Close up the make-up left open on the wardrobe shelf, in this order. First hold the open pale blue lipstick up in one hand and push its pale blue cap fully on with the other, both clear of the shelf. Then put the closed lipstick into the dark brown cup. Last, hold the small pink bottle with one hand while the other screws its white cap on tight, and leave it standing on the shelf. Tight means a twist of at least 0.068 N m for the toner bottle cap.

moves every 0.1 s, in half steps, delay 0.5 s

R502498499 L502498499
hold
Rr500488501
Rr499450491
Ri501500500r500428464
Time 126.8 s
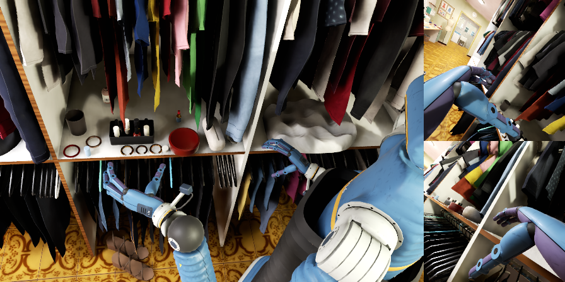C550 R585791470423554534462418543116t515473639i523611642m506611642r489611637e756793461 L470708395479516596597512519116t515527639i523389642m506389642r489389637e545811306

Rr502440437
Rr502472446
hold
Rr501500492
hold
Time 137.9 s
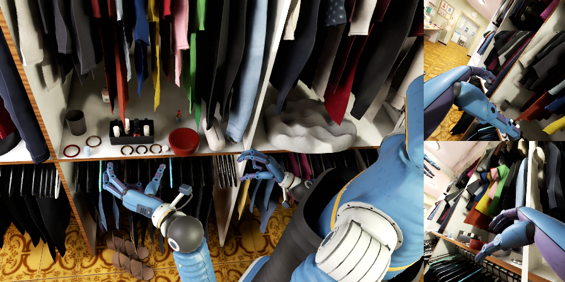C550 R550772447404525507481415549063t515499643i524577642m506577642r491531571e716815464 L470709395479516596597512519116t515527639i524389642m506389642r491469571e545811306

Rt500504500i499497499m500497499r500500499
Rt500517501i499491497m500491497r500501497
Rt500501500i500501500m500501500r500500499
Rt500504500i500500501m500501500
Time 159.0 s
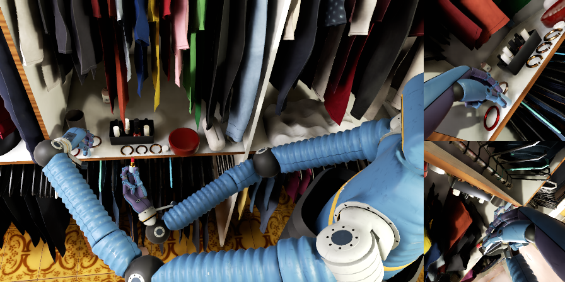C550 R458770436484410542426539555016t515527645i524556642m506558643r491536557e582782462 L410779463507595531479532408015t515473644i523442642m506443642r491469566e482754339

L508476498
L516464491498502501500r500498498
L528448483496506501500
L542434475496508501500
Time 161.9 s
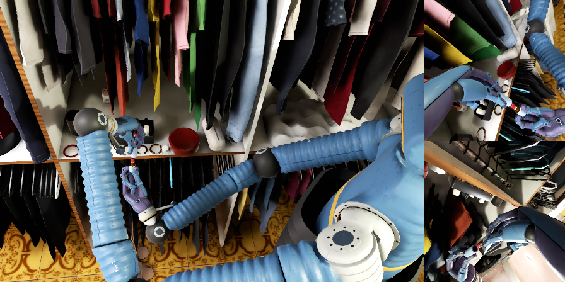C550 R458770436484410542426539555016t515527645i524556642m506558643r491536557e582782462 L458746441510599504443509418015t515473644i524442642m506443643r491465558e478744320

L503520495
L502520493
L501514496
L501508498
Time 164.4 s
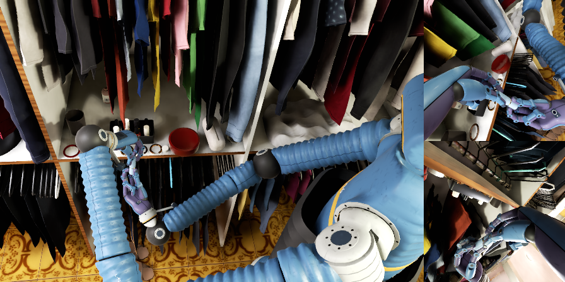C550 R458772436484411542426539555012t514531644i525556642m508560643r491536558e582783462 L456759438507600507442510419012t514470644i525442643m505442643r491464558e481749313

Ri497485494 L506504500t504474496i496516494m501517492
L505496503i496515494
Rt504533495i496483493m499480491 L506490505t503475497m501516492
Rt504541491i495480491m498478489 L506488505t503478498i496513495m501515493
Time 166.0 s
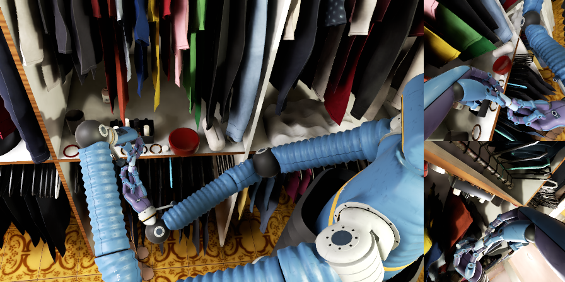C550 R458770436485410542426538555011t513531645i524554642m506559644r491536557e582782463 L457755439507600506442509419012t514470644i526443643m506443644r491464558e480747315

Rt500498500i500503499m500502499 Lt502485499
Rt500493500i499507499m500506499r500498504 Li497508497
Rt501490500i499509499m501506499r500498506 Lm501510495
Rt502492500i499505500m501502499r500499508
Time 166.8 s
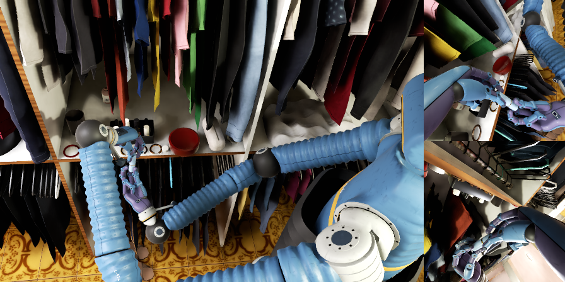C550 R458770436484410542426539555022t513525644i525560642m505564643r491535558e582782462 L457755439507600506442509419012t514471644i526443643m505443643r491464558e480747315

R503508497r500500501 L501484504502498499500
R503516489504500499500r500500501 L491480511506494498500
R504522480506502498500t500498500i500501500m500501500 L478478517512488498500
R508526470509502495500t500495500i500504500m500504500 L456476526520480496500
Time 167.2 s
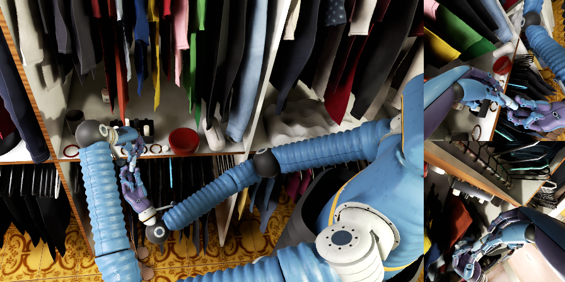C550 R458770436484410542426539555032t515518644i524565642m506565642r491533568e582782462 L457755439507600506442509419013t514471644i526442643m505443644r491464558e480747315

R511530461513502494500 L437478534526472496500
R514530456517504493500e492502467 L419484541534464494500t500485499e511524503
R515528452519506492500 L408490547540458494500
R514520456517504493500 L402496549542456494500
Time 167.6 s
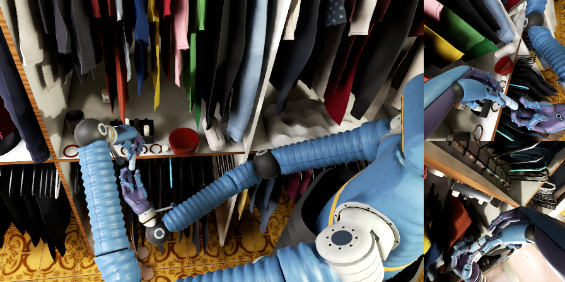C550 R458773435484410541426538556036t514516644i524567643m506567642r491532570e582783461 L456753441508599508444511418013t514471644i526442643m505443644r491464558e480747316

R512516463515504493500 L402498551544456493500
R509508476510502497500 L402498551544454495500
R508504485506502498500 L403498552543454495500
R506500492 L412498556538460495500e523542554
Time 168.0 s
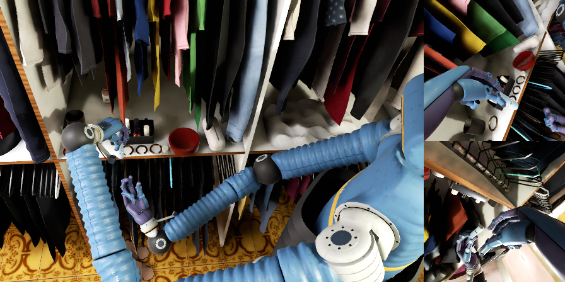C550 R459780427481407533429536560044t514512644i524571643m506571642r491532570e582785456 L443749448508596527461528412013t514471644i526442643m505443644r491464558e481750317

L424500561532466496500
L440500564524472497500
L457502565516480499500
L474502560
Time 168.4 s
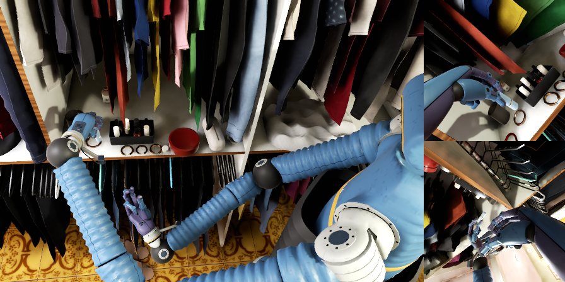C550 R461784419478405524432532566044t514511644i524571643m506571642r491532570e582786452 L421749460499583556491556417012t514470644i526442643m505443644r491464558e486760321

L487502552502496501500
L495498537
L501498523
L503496510
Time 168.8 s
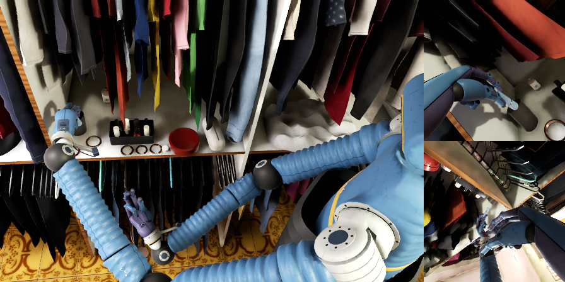C550 R461784418478405523433532567044t514511644i524571643m506571642r491532570e582786451 L402749472486568572512573433012t514470644i526442643m505443644r491464558e489766334

hold
hold
hold
hold
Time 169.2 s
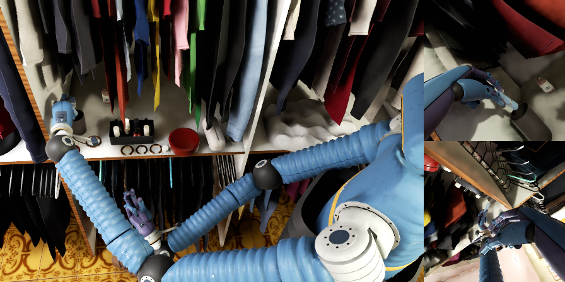C550 R461784418478405523433532567044t514511644i524571643m506571642r491532570e582786451 L397750483483566573515575436012t514470644i526442643m505443644r491464558e489766345

hold
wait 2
L501500504496500499500
L500510508493500498500
L499522517489500499500
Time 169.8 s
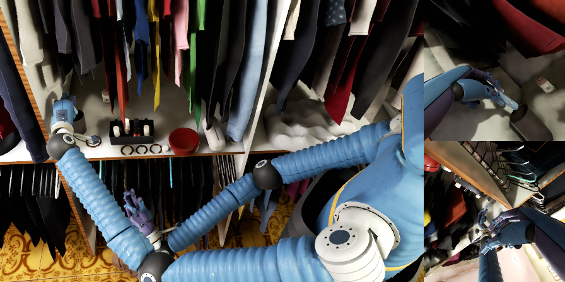C550 R461784418478405523433532567044t514511644i524571643m506571642r491532570e582786451 L397750484483566573515575436012t514470644i526442643m505443644r491464558e489766347

L497534524485498498500
L496540528482498497500
L497540526482500495500
L500538521482500497500
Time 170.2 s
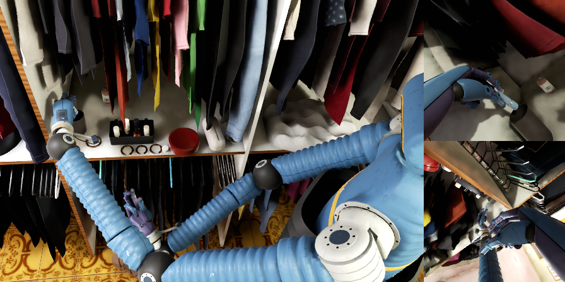C550 R461784418478405523433532567044t514511644i524571643m506571642r491532570e582786451 L397750485483567573515575435013t514470644i526442643m505443644r491464558e489765347

L500534515485500498500
L502530512487500498500
L502524508489500497500
L502516506
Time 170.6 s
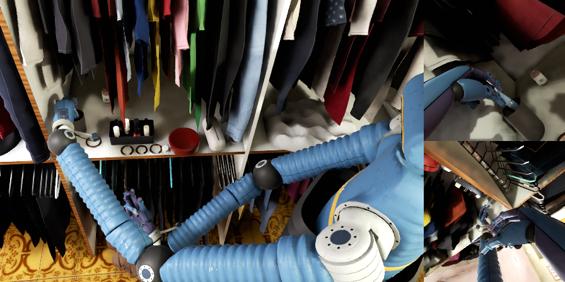C550 R461784418478405523433532567044t514511644i524571643m506571642r491532570e582786451 L396758489484574566517568428012t514470644i526442643m505443644r491464558e488762351

L501508504496500501500
Le495492506
L504496499
hold
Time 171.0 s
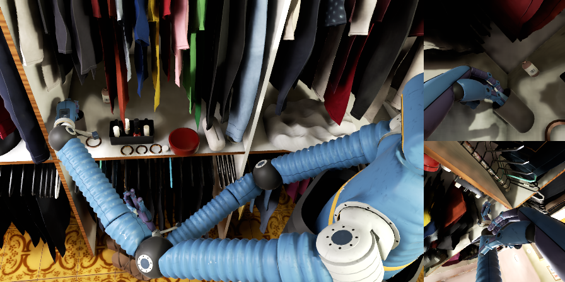C550 R461784418478405523433532567044t514511644i524571643m506571642r491532570e582786451 L395767492487581557519559421012t514470644i526442643m505443644r491464558e487759356

hold
hold
Lt500493500i499504498m500505497
Lt501500500i500501500m500501500
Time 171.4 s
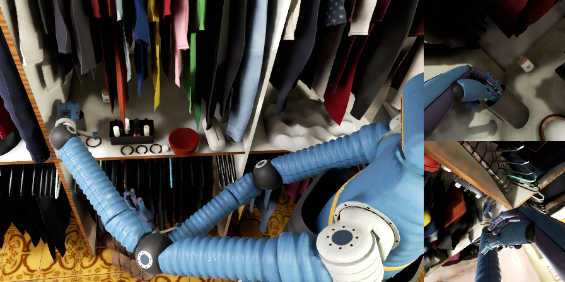C550 R461784418478405523433532567044t514511644i524571643m506571642r491532570e582786451 L395771493487583554519556419012t514470644i526442643m505443644r491464558e486758357

Lt500501500i500499500m500499500
Lt500501500
Li499499499m500499499
Lt500501500
Lt500506500i499496499m500495499r500500501
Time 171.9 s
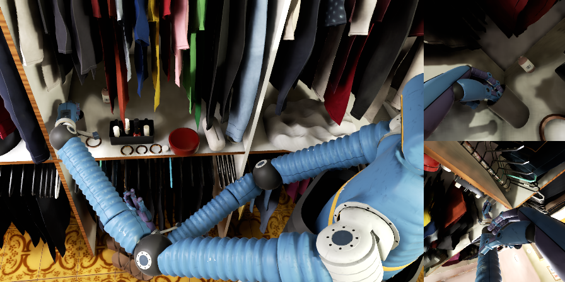C550 R461784418478405523433532567044t514511644i524571643m506571642r491532570e582786451 L395771493487583554519556419013t514471644i526442643m505443644r491464558e486757356

Lt500507500i498497499m501496499r500502505
Lt500506500i498498500m501498499r500502506
Li499500500m501502499r500502507
L502492499t501503500i499501500r500502506
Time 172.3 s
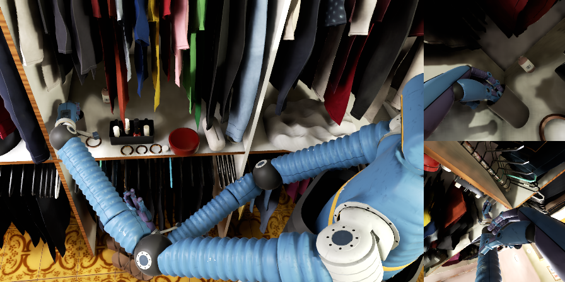C550 R461784418478405523433532567044t514511644i524571643m506571642r491532570e582786451 L395771493487583554519556419016t514472644i526440643m505441644r491464558e486757356

L504486499502500499500r500502505
L504476499504500501500t501501500r500502504
L504466499509500503500t500496500m500501500
L505456496516500504500t500489500i500503499m500504499r500500499
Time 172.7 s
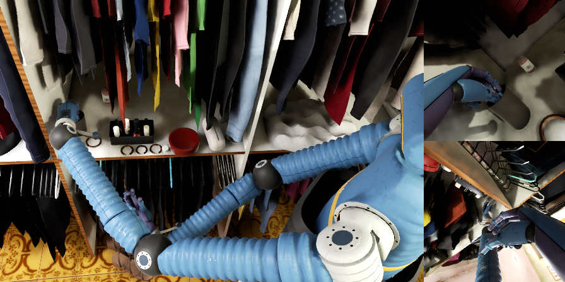C550 R461784418478405523433532567044t514511644i524571643m506571642r491532570e582786451 L395770493487583554519556419024t514477644i524438642m506437642r491466563e486757356

L507454489522500504500t500499500i501499500m500499500r500500501
L510456470525500505500i501501501m500499501
L515464447523500506500m500498501
L515472441518500505500i500501500
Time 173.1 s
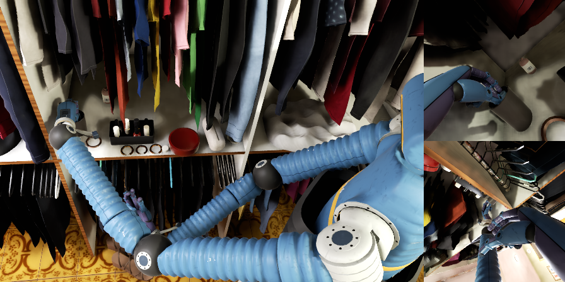C550 R461784418478405523433532567044t514511644i524571643m506571642r491532570e582786451 L395769493487582555519557420025t515479644i523438642m506439642r491468569e486757356

L513480452511500503500
L510488472506500500500
hold
hold
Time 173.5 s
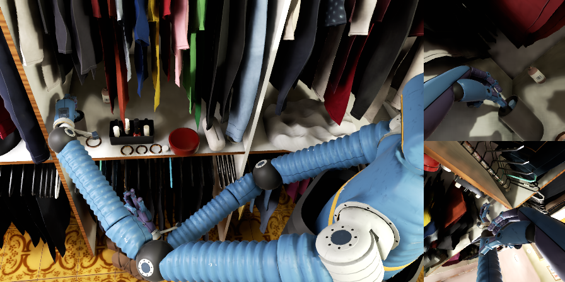C550 R461784418478405523433532567044t514511644i524571643m506571642r491532570e582786451 L396760490485573566517568429021t515475645i524439642m506440642r491469570e488762352

hold
hold
L504494499
R502500499
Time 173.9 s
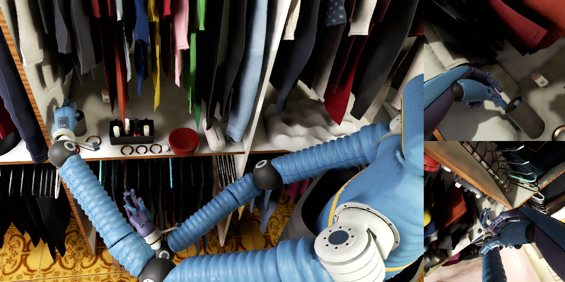C550 R461784418478405523433532567044t514511644i524571643m506571642r491532570e582786451 L398756480483566573515575435022t515477644i524440642m506439642r491469571e491769343

R502504499e494502494 L504494499e497502505
R504510501e494510495 Le495508504
R504516501e496520495 Le493514504
R502520501e496524495 L502492501e492514507
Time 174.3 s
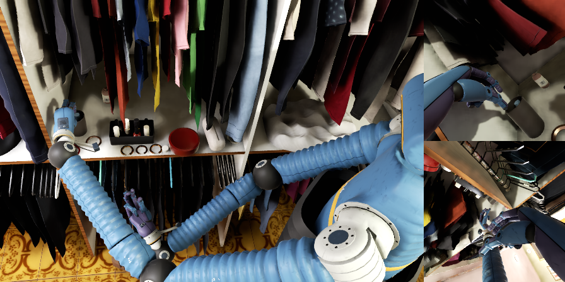C550 R461784418478405523433532567044t514511644i524571643m506571642r491532570e582786451 L398756481483566573515575436022t515477644i524440642m506439642r491469571e491769343

R502524499e496530493 L502490501e489518505
R502528499e496534495 Le489520503
R502532499e496538495 Le489524503
R502534501e497542497 Le487524504
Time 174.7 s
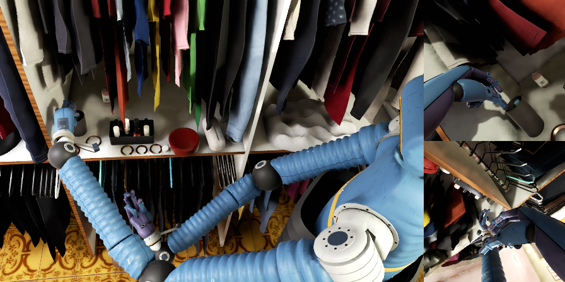C550 R461787418477405523433532567044t514511644i524571643m506571642r491532570e582787451 L398756480483566573515575435022t515477644i524440642m506439642r491469571e490769342

R504538501e497546497 Le487526504
R502538501e497546497 Le487528504
R502540501e497546497 Le487528504
R502540501e497546497 Le487528504
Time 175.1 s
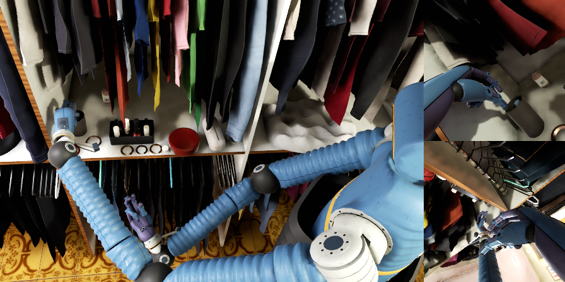C550 R461794418477405523433532567044t514511644i524571643m506571642r491532570e582794451 L398756480483566573516575435022t515477644i524440642m506439642r491469571e488773342

R504538499e497546497 Le487526506
R502534499500500500500e495544497 Le487526506
R502532501e495540497 Le489524505
R502530501e495536497 L504496499e489524505
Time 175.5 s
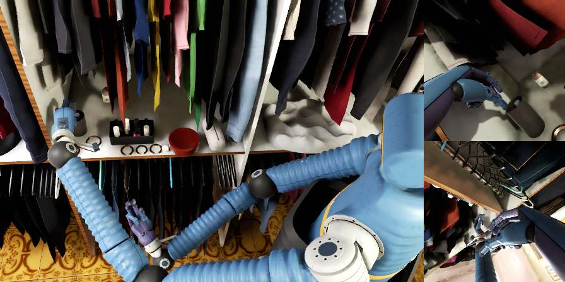C550 R461803418478405523433532567044t514511644i524571643m506571642r491532570e581803452 L398756480483566573516575435022t515477644i524440642m506439642r491469571e485778342

R502526501e496532495 Le492520507
R502522499e496528495 L504496501e494518506
R502516499e496522495 Le495516506
R502512501e496516495
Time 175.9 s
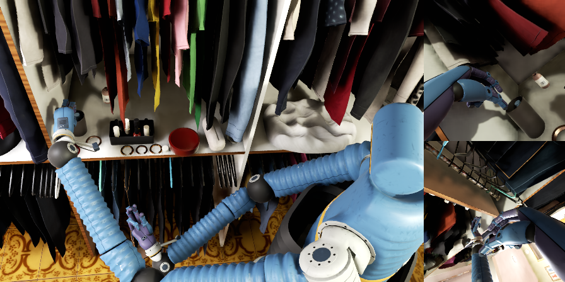C550 R461813418477405523433532567044t514511644i524571643m506571642r491532570e581816453 L398756480483566573516575435022t515477644i524440642m506439642r491469571e481785342

R502506501e498510492
hold
hold
hold
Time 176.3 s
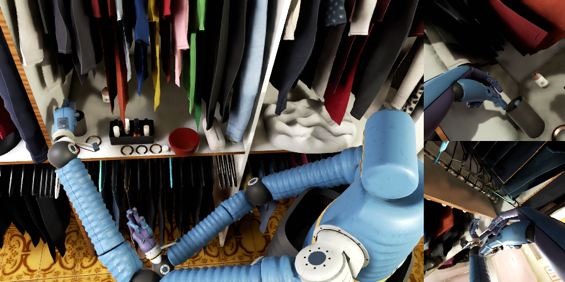C550 R461818418477405523433532567044t514511644i524571643m506571642r491532570e581821454 L398755480483566573515575435022t515477644i524440642m506439642r491469571e479788342

hold
L503500503499500496500t500502500i500498500m500499500
L504500507498498488500t500506500i500495500m500495500
L504498513495498476500t500509500i500492500m500492500
L506498519492498467500t500511500i500490501m500490500
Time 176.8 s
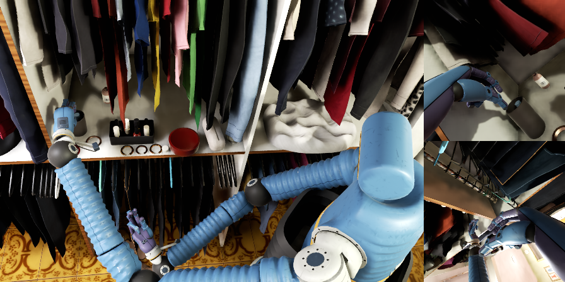C550 R461819418477405523433532567044t514511644i524571643m506571642r491532570e580823455 L398755480483566573515575436022t515477644i524440642m506439642r491469571e478789342

L510500534491496457500t500511499i500489500m500489500
L515510550489494449500t500508499i500492500m500492500
L520516567488494445500t500505499
L526524578486494448500
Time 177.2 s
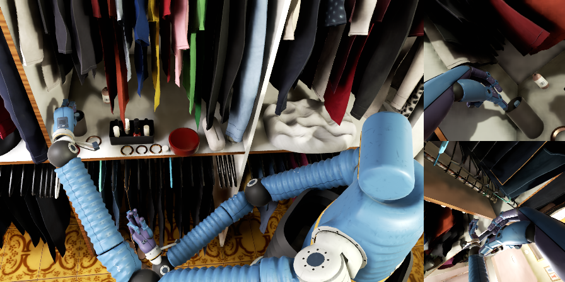C550 R461819418477405523433532567044t514511644i524571643m506571642r491532570e580823454 L398756481485567572519574435026t515479644i524437642m506438642r491469571e478789343

L529530587486494448500
L528532594487494450500
L524532593489494449500
L518532587487496452500
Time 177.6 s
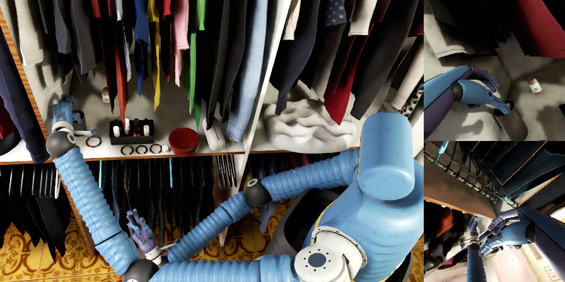C550 R461819418477405523433532567044t514511644i524571643m506571642r491532570e581823454 L400757488505573568541561432052t515492644i524425642m506425642r491469571e476783350

L511526570489496457500
L509518556491496465500
L507512536494496475500
L507508523495498485500
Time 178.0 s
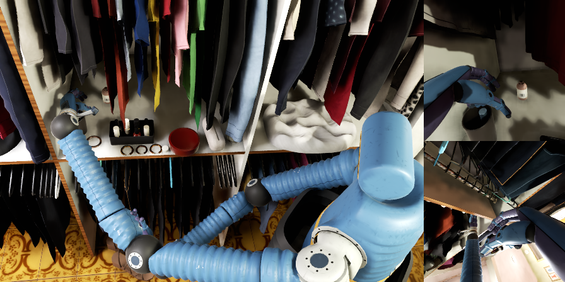C550 R461819418477405523433532567044t514511644i524571643m506571642r491532570e580823454 L407765508535570562565530430055t515494644i524423642m506423642r491469571e478775373

L503502510
hold
hold
hold
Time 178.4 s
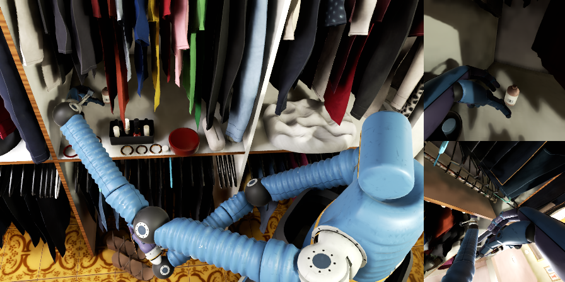C550 R461819418477405523433532567044t514511644i524571643m506571642r491532570e580823454 L409770521552561559571506430055t515494644i524423642m506423642r491469571e481768387

L506498506
L508504514
L514510527
L519516536t500499500m500501500
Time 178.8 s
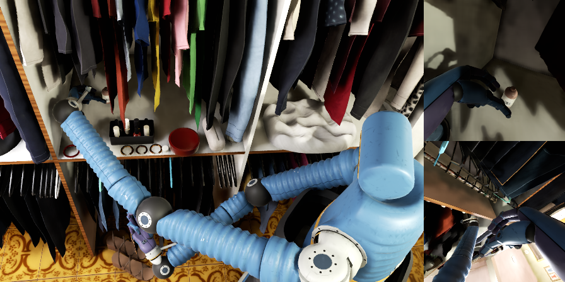C550 R461819418477405523433532567044t514511644i524571643m506571642r491532570e580823454 L410771524556559558572500431055t515494644i524423642m506423642r491469571e482765391

L522518539i500501500
L523518535
L526514530
L523512522e510494518
L521506514e507494515
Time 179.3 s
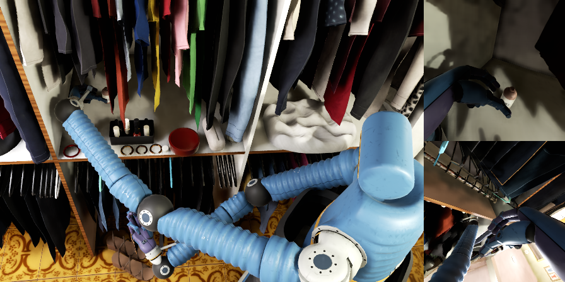C550 R461819418477405523433532567044t514511644i524571643m506571642r491532570e580823454 L411773527556559558572500431055t515494644i524423642m506423642r491469571e483764394

L513500509e508492512
L510498505
hold
hold
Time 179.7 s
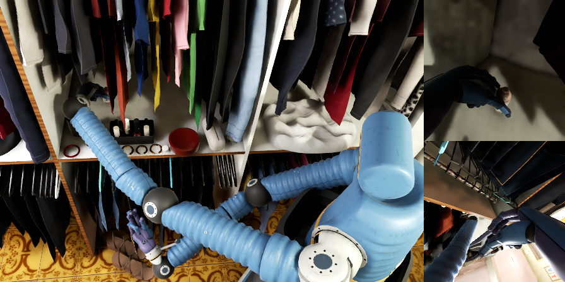C550 R461819418477405523433532567044t514511644i524571643m506571642r491532570e580823454 L415777535556559558572500431053t515493644i524424642m506424642r491469571e487764400

Lt500496500i500504500m500504500
Lt500493501i500507500m500507500
Lt500490501i500510500m500510500
Lt499501500i500510500m500500499
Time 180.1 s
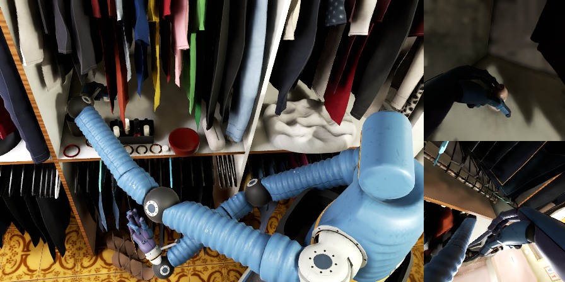C550 R461819418477405523433532567044t514511644i524571643m506571642r491532570e580823454 L417779538556559558572500431053t515493644i524424642m506424642r491469571e487764400

Lt500496500i499501499m500502498r500500499
Lt500486501i499503498m500506497r500499497
Lt501476501i498506497m500510497r500500496
Lt501478501i499510497m500511497r500500496
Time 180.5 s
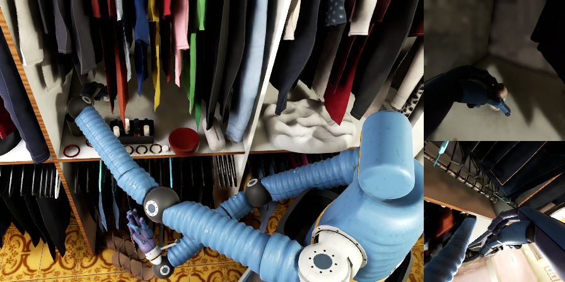C550 R461819418477405523433532567044t514511644i524571643m506571642r491532570e580823454 L417779538556559558572500431047t515489644i524428642m506427643r491469571e487764400

Lt500481500i499514496m499514496r500499496
Lm499515495r500499496
Lr500499497
Li498514496r500499497
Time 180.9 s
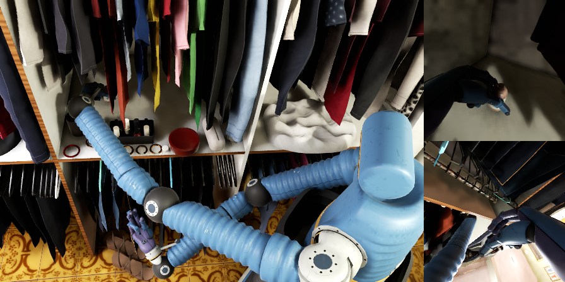C550 R461819418477405523433532567044t514511644i524571643m506571642r491532570e580823454 L417779538556559558572500431043t515487644i524430642m506428642r491468569e487764400

Lr500499497
Rt500499500i500502500m500502500
Rt500495500i500506500m500505500 L503492495m500513496r500499497
Rt501494499m500506500 L499486490
